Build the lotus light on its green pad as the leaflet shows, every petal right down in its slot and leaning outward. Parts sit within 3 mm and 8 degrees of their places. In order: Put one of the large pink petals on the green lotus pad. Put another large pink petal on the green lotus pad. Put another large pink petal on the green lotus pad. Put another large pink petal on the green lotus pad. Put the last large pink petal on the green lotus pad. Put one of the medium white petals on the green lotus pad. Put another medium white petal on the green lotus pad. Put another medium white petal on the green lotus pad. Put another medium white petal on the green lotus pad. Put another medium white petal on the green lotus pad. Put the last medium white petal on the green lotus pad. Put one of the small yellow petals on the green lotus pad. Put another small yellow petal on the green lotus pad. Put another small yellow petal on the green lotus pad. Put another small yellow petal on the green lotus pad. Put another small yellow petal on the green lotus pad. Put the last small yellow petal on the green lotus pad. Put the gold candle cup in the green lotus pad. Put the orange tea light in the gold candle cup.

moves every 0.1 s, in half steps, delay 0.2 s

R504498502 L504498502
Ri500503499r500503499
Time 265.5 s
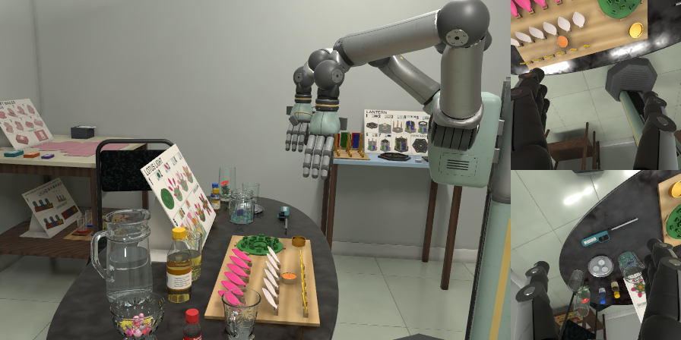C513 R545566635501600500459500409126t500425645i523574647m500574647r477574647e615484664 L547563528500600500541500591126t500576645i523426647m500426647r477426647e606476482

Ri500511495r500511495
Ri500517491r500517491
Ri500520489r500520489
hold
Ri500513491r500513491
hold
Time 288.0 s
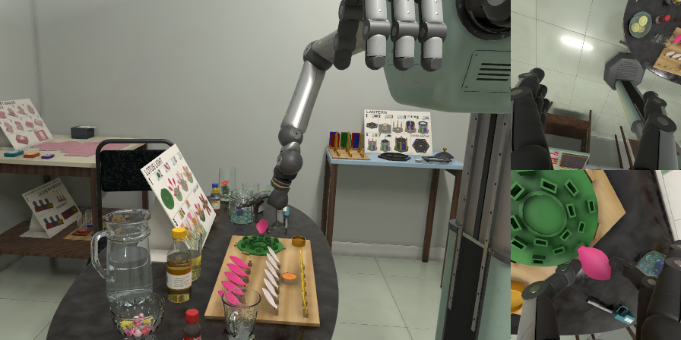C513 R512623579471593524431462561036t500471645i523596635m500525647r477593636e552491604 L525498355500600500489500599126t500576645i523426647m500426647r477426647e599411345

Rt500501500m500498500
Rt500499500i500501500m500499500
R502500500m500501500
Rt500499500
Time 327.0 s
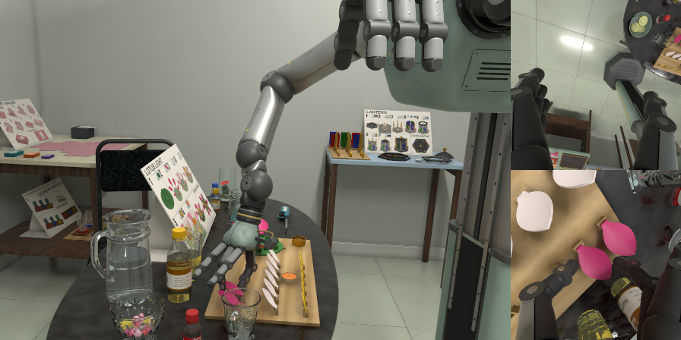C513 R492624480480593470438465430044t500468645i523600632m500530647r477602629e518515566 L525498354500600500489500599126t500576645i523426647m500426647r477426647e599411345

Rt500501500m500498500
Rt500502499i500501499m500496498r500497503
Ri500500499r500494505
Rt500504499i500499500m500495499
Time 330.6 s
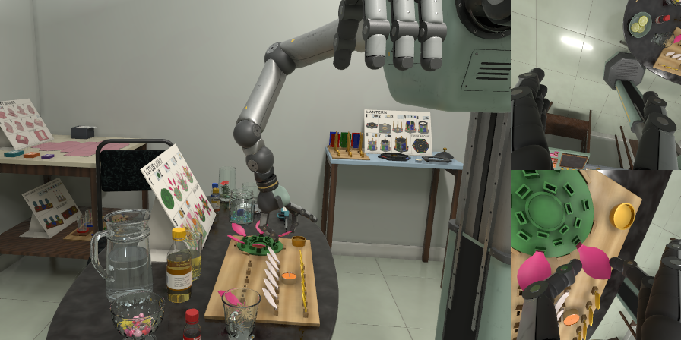C513 R526617548534593514588464531036t500472645i523594637m500526647r477594636e521494583 L525498354500600500489500599126t500576645i523426647m500426647r477426647e599411345

hold
R502502502499502496500
R502506502499502494500
R500506502
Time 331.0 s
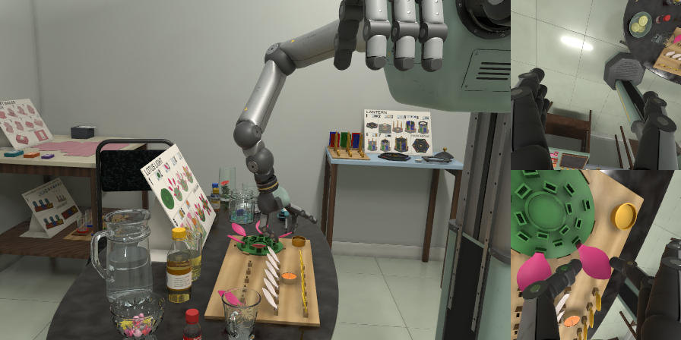C513 R526617548534593514588463531036t500472645i523594637m500526647r477594636e521495583 L525498354500600500489500599126t500576645i523426647m500426647r477426647e599411345

R500504500
R502504500
R502506500
R500506502
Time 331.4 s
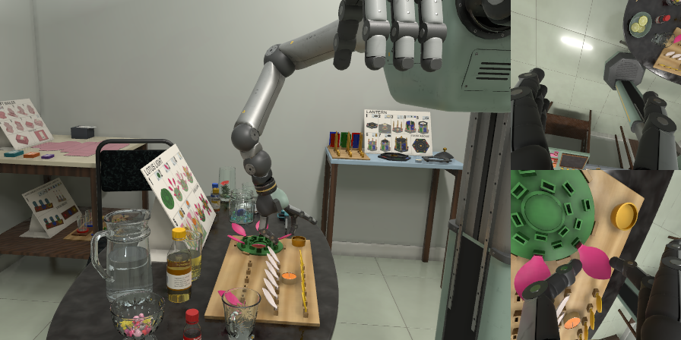C513 R526619548536592513587462531036t500472645i523594637m500526647r477594636e520496582 L525498354500600500489500599126t500576645i523426647m500426647r477426647e599411345

R500504502
hold
hold
hold
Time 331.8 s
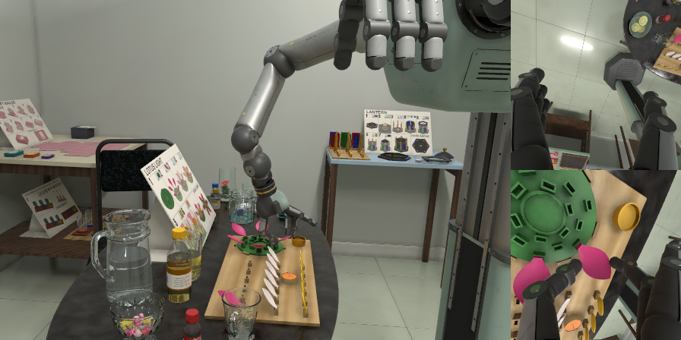C513 R525620548536592513587462531036t500472645i523594637m500526647r477594636e520497581 L525498354500600500489500599126t500576645i523426647m500426647r477426647e599411345

R502504502
R502508502
R500510502
R500510500
R502506500
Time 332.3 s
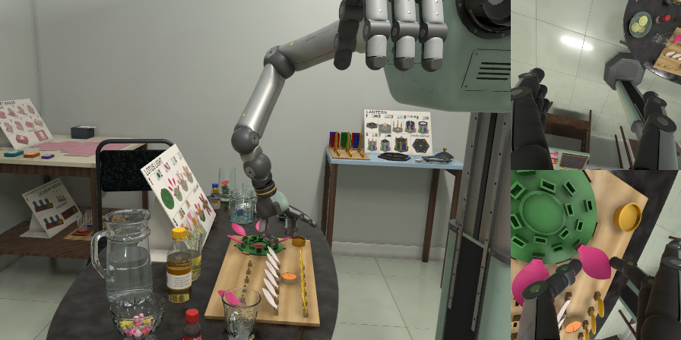C513 R525621548536592513587462531036t500472645i523594637m500526647r477594636e520497581 L525498354500600500489500599126t500576645i523426647m500426647r477426647e599411345

hold
hold
Rt500501500i500502499m500498500
Rt500499500i500501500m500499500
Rm500501500
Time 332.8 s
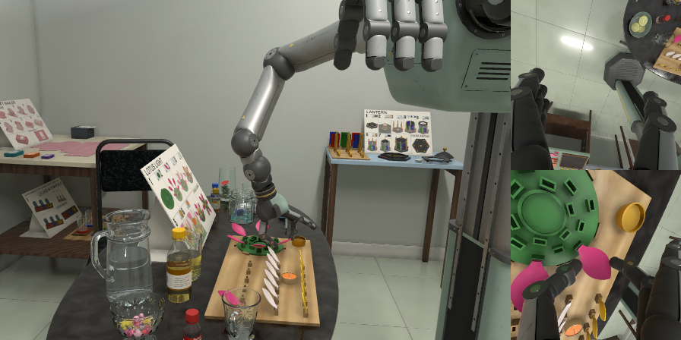C513 R525623548536592513587462531036t500472645i523594637m500526647r477594636e520498580 L525498354500600500489500599126t500576645i523426647m500426647r477426647e599411345

Rt500499500
Rt500499500m500501500
Rt500498500m500502500
Rt500495500m500505500r500501500
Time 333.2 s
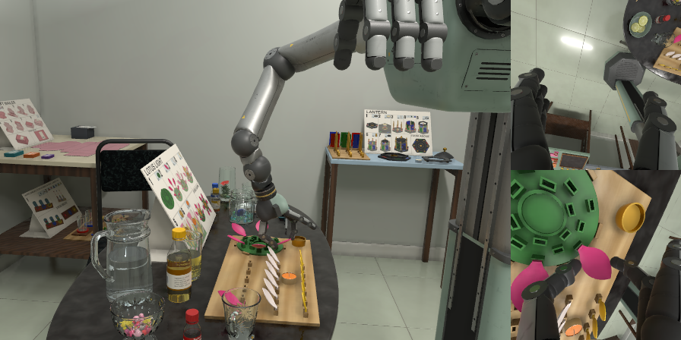C513 R525623548536592513587462531039t500471645i523593637m500527647r477594636e520498580 L525498354500600500489500599126t500576645i523426647m500426647r477426647e599411345

Ri500505496r500504497
Rr500506495
Rr500506495
Ri500504497r500505496
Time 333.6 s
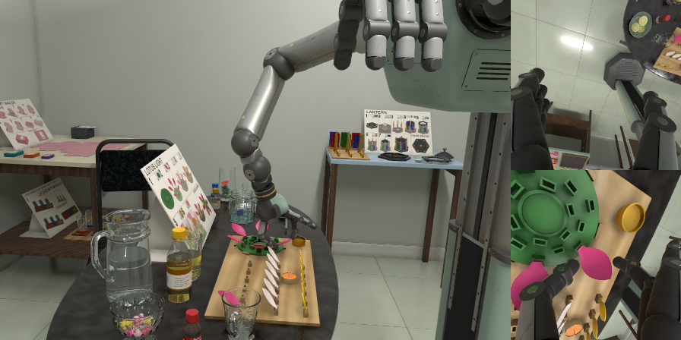C513 R525623548536592513587462531046t500467645i523594636m500531647r477596635e520498580 L525498354500600500489500599126t500576645i523426647m500426647r477426647e599411345

Ri500504497r500503497
R502494502i500504497
R502486502i500504496
R499476496500504502500i500504496r500502498
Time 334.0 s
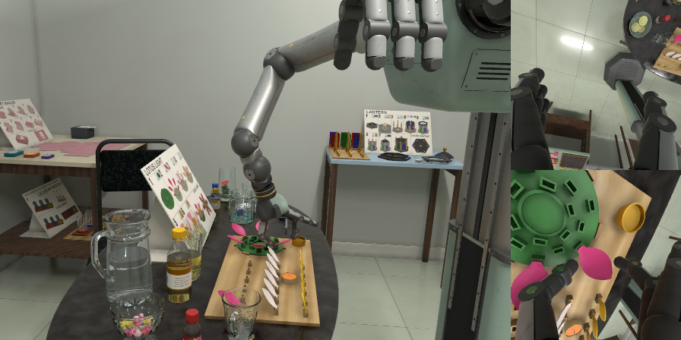C513 R525623548536592513587462531048t500466645i523598633m500532647r477601630e520498580 L525498354500600500489500599126t500576645i523426647m500426647r477426647e599411345

R498468490501510504500r500502498
R493462477504520507500
R483462461506536511500
R476472444507554515500r500505495
